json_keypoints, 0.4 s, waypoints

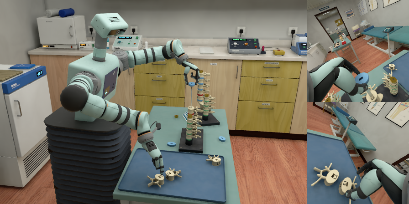R 462 -398 72, 12 9 -99, 58 -81 0, 33, tips 13 8 105, 13 71 105, 6 37 62. L 544 27 299, 2 -37 -93, -100 -5 0, 18, tips 13 -18 104, 12 -59 105, 5 -38 53. Base. Camera 666 -1331 724, -21 91 -36, 97 22 -1
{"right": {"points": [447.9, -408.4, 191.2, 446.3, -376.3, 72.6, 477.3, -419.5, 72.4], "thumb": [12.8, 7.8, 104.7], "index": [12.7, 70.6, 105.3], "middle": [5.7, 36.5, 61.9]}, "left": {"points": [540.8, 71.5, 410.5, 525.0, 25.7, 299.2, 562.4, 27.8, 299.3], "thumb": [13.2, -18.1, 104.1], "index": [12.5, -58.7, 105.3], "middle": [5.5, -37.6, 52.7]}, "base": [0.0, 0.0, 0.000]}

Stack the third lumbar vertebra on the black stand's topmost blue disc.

{"right": {"points": [447.6, -410.4, 184.3, 445.9, -378.7, 65.6, 476.8, -421.9, 65.5], "thumb": [12.6, 7.9, 104.7], "index": [12.7, 70.8, 105.3], "middle": [5.7, 36.6, 62.0]}, "left": {"points": [541.6, 70.4, 410.7, 532.7, 25.9, 299.1, 554.5, 26.9, 299.1], "thumb": [13.2, -25.1, 103.1], "index": [13.5, -50.8, 104.1], "middle": [5.5, -37.6, 53.7]}, "base": [-0.1, -0.1, 0.000]}
